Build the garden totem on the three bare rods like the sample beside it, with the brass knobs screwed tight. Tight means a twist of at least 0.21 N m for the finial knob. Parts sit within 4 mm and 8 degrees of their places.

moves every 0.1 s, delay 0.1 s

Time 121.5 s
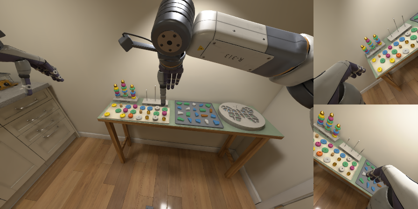C536 R508548334500600500515500599096t515488623i521606624m504606625r487607622l472604602e585519294 L397542342500600500485500401096t515512623i521394624m504394625r487393622l472396602e363537254 E508535

hold
Lm500502500
Li498500500m500519499r500511501l500502501
Li496500500m500544485r500542494l502524507
Li495500500m501555462r502563467l506554496
Lm502541456r503550448l507561468
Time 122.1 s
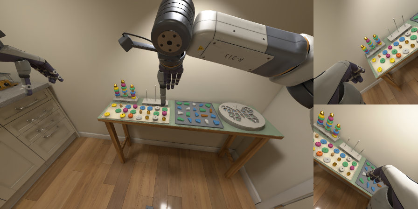C536 R508548334500600500515500599096t515488623i521606624m504606625r487607622l472604602e585519294 L397542342500600500485500401086t515512623i518395624m504428617r487423620l473411608e363537254 E508535

Li498500500m502517469r502523457l505538455
Lm501504488l501511465
Lm500501494l500500486
Lm500500496r500500498l501500497
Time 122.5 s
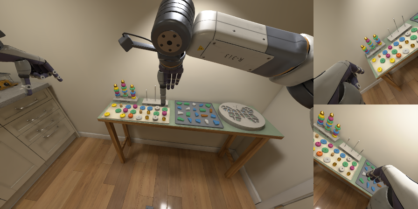C536 R508548334500600500515500599096t515488623i521606624m504606625r487607622l472604602e585519294 L397542342500600500485500401072t515512623i515395624m506456579r490461571l478462564e363537254 E508535

Lr500500498l501500498 B501500496
Lr500500498 B505500487
Lm500500499r500500498 B509500475
Ll500500499 B514500462
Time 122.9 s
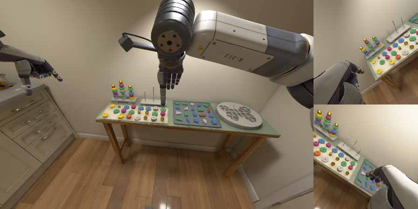C536 R508548334500600500515500599096t515488623i521606624m504606625r487607622l472604602e584519295 L397542342500600500485500401072t515512623i515395624m506456575r490461568l479462561e363537253 E508535

Lr500500498 B518501450
Lr500499499l500499499 B521502442
Lr500499499 B524503434
B526505428
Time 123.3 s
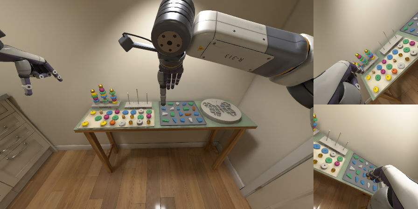C536 R508548334500600500515500599096t515488623i521606624m504606625r487607622l472604602e583519295 L397542342500600500485500401072t515512623i515395624m506456574r490460567l479461560e363537250 E508535

B527506425
B528507424
B526509427
B523510430
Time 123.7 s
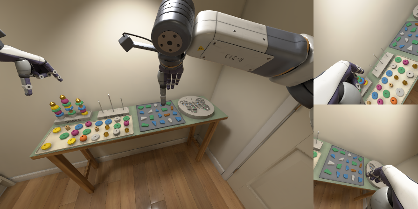C536 R508548334500600500515500599096t515488623i521606624m504606625r487607622l472604602e583519295 L397542342500600499485499401072t515512623i515394624m506456574r490460566l479461560e363536249 E508535

B521510435
B518510443
B515509453
B511507464
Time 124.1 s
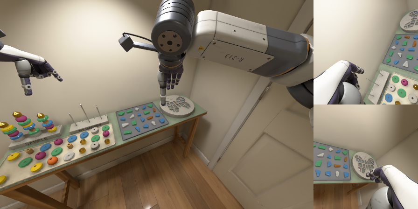C536 R508548334500600500515500599096t515488623i521606624m504606625r487607622l472604602e584519295 L397542342500600499485499401072t515512623i515394624m506456574r490460566l479461560e363536251 E508535

B506505477
B502502490
hold
hold
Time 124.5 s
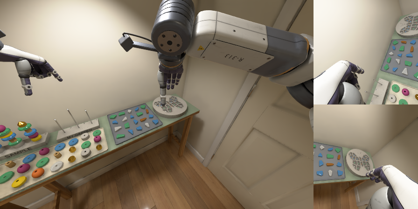C536 R508548334500600500515500599096t515488623i521606624m504606625r487607622l472604602e585519294 L397542342500600500485500401072t515512623i515394624m506456574r490460566l479461560e364537254 E508535

hold
hold
hold
hold
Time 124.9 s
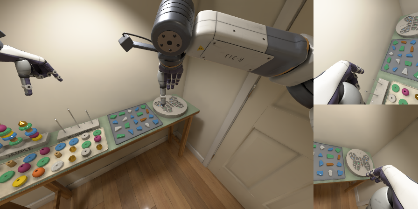C536 R508548334500600500515500599096t515488623i521606624m504606625r487607622l472604602e585519294 L397542342500600500485500401072t515512623i515394624m506456574r490460566l479461560e363537254 E508535

hold
R500498500 L500498500
R500493500e500493500 L500493500e500493500
R500484500e500484500 L500484500e500484500
R500477500e500477500 L500477500e500477500
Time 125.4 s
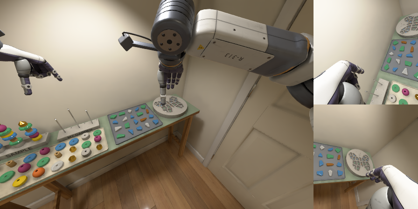C536 R508547334500600500515500599096t515488623i521606624m504606625r487607622l472604602e585519294 L397542342500600500485500401072t515512623i515394624m506456574r490460566l479461560e364536254 E508535

R500475500e500476500 L500475499e500475500
R500477500e500477500 L500477500e500477500
R500484500e501482500 L500484500e499484501
R500493500
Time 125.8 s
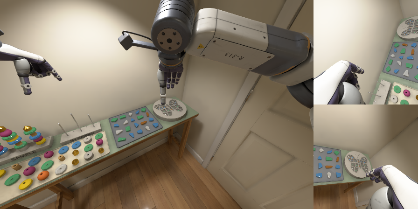C536 R508547334500600500515500599096t515488623i521606624m504606625r487607622l472604602e584519294 L397541342500600500485500401072t515512623i515394624m506456574r490460566l479461560e364536254 E508535

hold
L500500501
hold
hold
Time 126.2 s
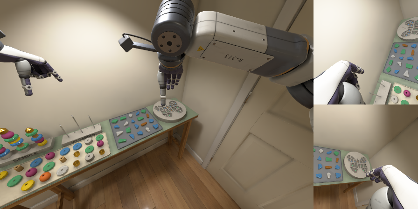C536 R508548334500600500515500599096t515488623i521606624m504606625r487607622l472604602e585519294 L397542342500600500485500401072t515512623i515394624m506456574r490460566l479461560e363537254 E508535

hold
E509501
E532503
E565505
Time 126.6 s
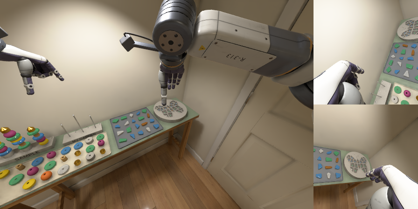C536 R511548334500600500517500599096t515488623i521606624m504606625r487607622l472604602e586519293 L399542344500600500483500401072t515512623i515394624m506456574r490460566l479461560e364537257 E509535

E598507
E622509
E634511
E631511
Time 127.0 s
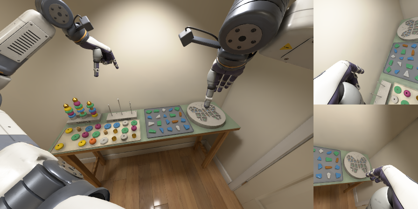C538 R553547321500600500556500583096t515488623i521606624m504606625r487607622l472604602e605518252 L455541375500600500444500417072t515512623i515394624m506456574r490460566l479461560e388536310 E533537

E613509
E583506
E548504
hold
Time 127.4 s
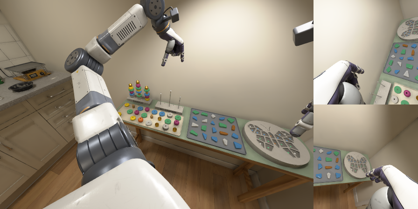C540 R589546287500600500587500549096t515488623i521606624m504606625r487607622l472604602e605517202 L527540380500600500413500451072t515512623i515394624m506456574r490460566l479461560e437535352 E560539

hold
hold
hold
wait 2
L496505501500497500500t500492502i500507502
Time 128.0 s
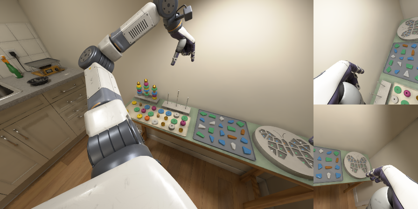C540 R592546283500600500589500545096t515488623i521606624m504606625r487607622l472604602e603517198 L534540378500600500411500455072t515512623i515394624m506456574r490460566l479461560e443535355 E563540

L492511501500494499500t500488501i500511501
L485520503499490497500t500488501i500512501
L480528504499486497500t500489500i500512500
L478533505499483497500t500489500i500512500
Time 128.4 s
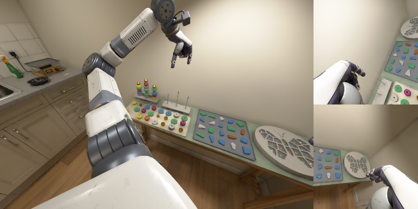C540 R592546283500600500589500545096t515488623i521606624m504606625r487607622l472604602e603517198 L530544379502600500414501448055t515501625i515406625m506456574r490460566l479461560e443545357 E563540

L478535505499481497500t500489500i500511500e524577503
L477536504499480497500t500489500i500510500m500500499r500500499l500500499e508562492
L475536504499480497500t500498500i500503500m500500501e495548485
L473535504500480497500t500494499i500508499m500500499e487541481
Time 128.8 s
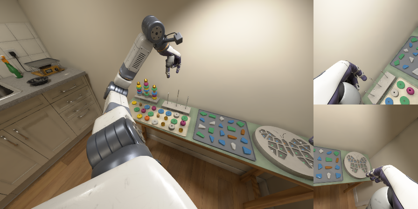C540 R592546283500600500589500545096t515488623i521606624m504606625r487607622l472604602e603517197 L522558381508600499430505429035t515488625i515420625m506456574r490460566l479461560e450576358 E563540

L474536504500481497500t500501500i500498500m500500501e483536478
L475536504499481497500e477531475
L476535505499481497500t500502500e475526473
L476535505499481497500e473522471
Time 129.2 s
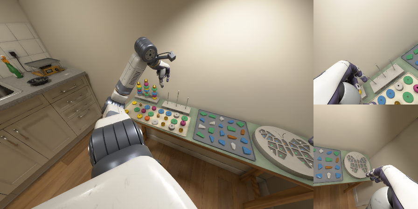C540 R592546283500600500589500545096t515488623i521606624m504606625r487607622l472604602e604517197 L512572382513599501452507413033t515486625i515421625m506456574r490460566l478461559e444591350 E563540

L476535504499481496500e472519469
L475535504499481496500e474518468
L475535504500481496500e480520467
L476535504500481497500
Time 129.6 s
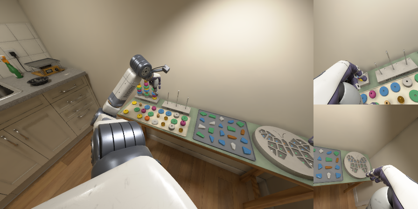C540 R592546283500600500589500545096t515488623i521606624m504606625r487607622l472604602e604517198 L502586385518598504477508403034t515487624i515419625m506456575r490460566l478461559e434599338 E563540

L476536504499481497500
L477535504499481496500
L477535504499481496500
L476536504499481496500
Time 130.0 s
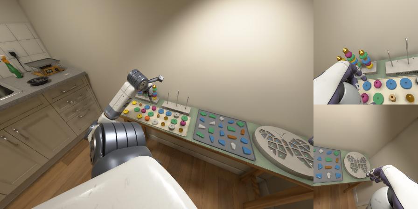C540 R592546283500600500589500545096t515488623i521606624m504606625r487607622l472604602e604517198 L493600387521597508503507400034t515487624i515419625m506456575r490460566l478461559e429609324 E563540

L476535504499481497500
L476535504500481497500
L477535504500481496500e501514471
L476536504499481496500
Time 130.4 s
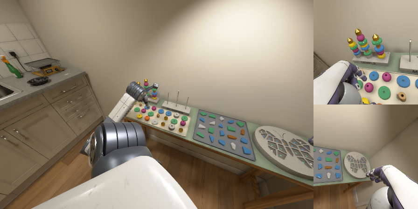C540 R592546283500600500589500545096t515488623i521606624m504606625r487607622l472604602e604517198 L483614389524596513530506405034t515487624i515419625m506456575r490460566l478461559e429617312 E563540

L476535504499481496500
L477534504499482496500
L479532504499483497500
L484525503500487498500
